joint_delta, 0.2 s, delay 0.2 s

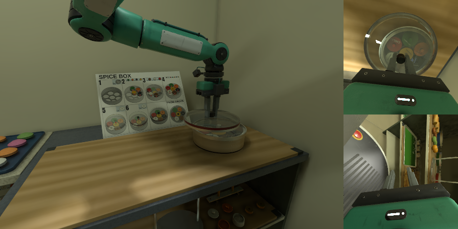R joints -4 6 -93 41 -139 -27 67, 52 96 519, 22 81 -55, 29 48 83, 34. L joints 65 56 -88 108 70 -77 95, 520 295 945, 1 0 -100, 66 -75 0, 23. Torso joints 785. Base. Camera -72 239 1127, 89 32 -31, 34 -94 -2

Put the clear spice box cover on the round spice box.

L493459499485486492527477
